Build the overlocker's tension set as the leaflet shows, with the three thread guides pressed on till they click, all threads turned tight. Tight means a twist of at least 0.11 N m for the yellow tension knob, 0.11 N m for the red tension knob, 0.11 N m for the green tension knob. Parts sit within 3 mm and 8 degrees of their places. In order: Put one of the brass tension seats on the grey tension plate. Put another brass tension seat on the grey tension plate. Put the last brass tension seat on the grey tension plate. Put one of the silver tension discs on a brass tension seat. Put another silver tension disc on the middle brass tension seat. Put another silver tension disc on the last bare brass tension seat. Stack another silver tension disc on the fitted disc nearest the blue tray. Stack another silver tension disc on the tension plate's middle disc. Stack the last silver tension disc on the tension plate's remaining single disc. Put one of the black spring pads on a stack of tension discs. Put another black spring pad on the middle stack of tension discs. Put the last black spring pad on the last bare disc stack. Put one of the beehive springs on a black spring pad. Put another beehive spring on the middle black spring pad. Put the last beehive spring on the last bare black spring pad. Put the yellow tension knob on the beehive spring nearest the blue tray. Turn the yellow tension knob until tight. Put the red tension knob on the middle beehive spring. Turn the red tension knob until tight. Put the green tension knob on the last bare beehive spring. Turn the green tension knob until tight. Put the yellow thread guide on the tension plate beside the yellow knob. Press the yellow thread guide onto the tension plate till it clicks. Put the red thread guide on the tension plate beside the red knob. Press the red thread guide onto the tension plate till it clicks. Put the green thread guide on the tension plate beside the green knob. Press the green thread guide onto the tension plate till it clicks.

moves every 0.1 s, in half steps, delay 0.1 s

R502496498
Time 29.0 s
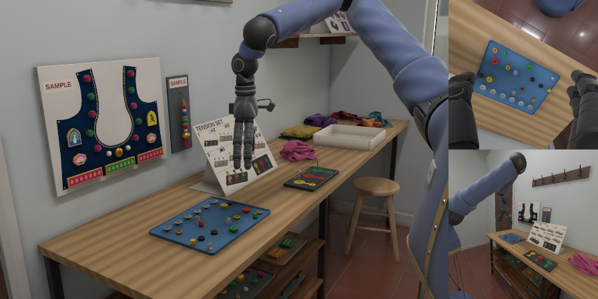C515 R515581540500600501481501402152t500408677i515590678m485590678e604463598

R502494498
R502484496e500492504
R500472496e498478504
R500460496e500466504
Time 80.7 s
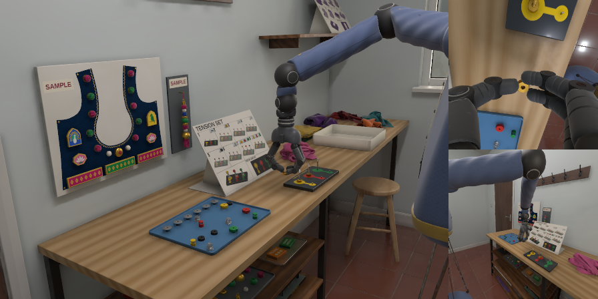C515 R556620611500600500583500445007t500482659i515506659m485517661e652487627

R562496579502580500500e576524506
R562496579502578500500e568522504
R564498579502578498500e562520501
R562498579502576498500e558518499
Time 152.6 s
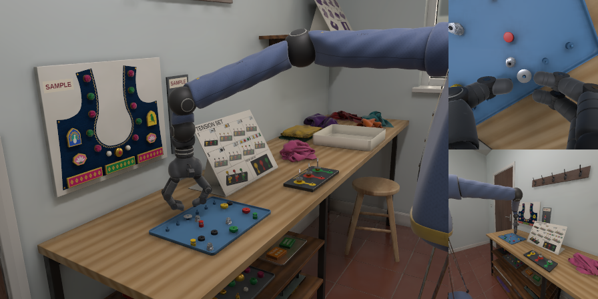C515 R466631562500600500404500472029t500473658i515525660m485525660e564506586

hold
hold
R500516498500502500500
R500536500
R500540498
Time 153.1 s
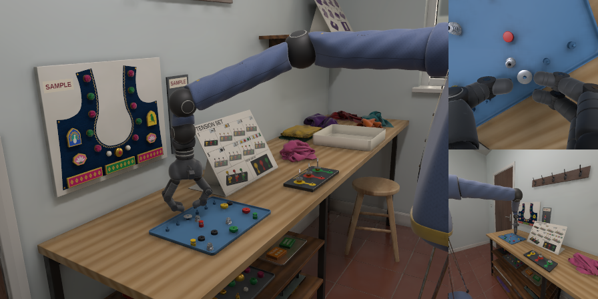C515 R466634562500600500404500473029t500473658i515525660m485525660e564507586

R498530498
R500516496
hold
R500496498
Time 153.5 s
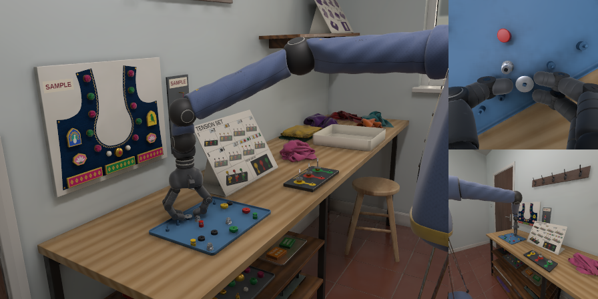C515 R466640562500600500404500473029t500473658i515525660m485525660e563512585

hold
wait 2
Rt500506500i500492500m500492500
Ri500490500m500489500
Ri500495500m500494500
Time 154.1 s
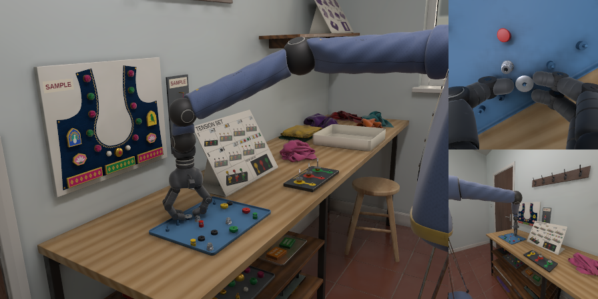C515 R466640562500600500404500473027t500474658i515523660m485524660e563512585

Rt500503500i500496500m500495500
Rt500498500i500499500m500499500
Rt500499499i500498499m500498499
R502492498
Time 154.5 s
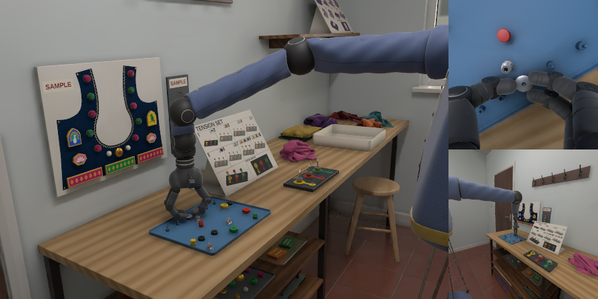C515 R466640562500600500404500473016t500478658i515516660m485517660e564512585

R502480498t500502499i500497499m500497499
R502464498
R502452498500498500500e500470500
R513444507t500503500e509462507
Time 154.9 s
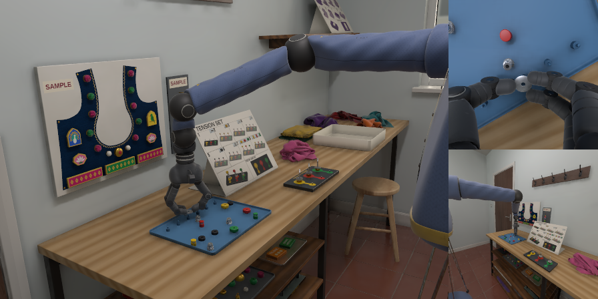C515 R466635562499600500404500473015t500478658i515515660m485515660e564510586

R530440521500496498500
R551448538500494498500t500503499i500497499
R566456556500492500500
R581474565498490500500e570478558
